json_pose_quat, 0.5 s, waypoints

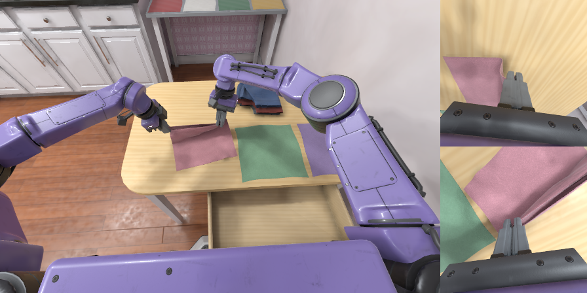R 581 -30 873, -22 12 -97, 33 94 4, 5. L 552 179 882, 15 -22 -96, 99 10 13, 2. Base. Head -3 58. Camera 119 -4 1432, 53 -3 -85, -5 -100 0
{"right": {"position": [0.581, -0.030, 0.873], "rotation": [0.119, -0.165, -0.978, -0.043], "gripper": 0.005}, "left": {"position": [0.552, 0.179, 0.882], "rotation": [0.132, 0.670, 0.730, -0.030], "gripper": 0.002}, "base": [0.000, 0.000, 0.000], "head": [-0.054, 1.012]}

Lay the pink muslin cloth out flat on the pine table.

{"right": {"position": [0.596, -0.034, 0.865], "rotation": [0.070, -0.091, -0.993, -0.007], "gripper": 0.002}, "left": {"position": [0.568, 0.184, 0.883], "rotation": [0.113, 0.666, 0.735, -0.053], "gripper": 0.000}}
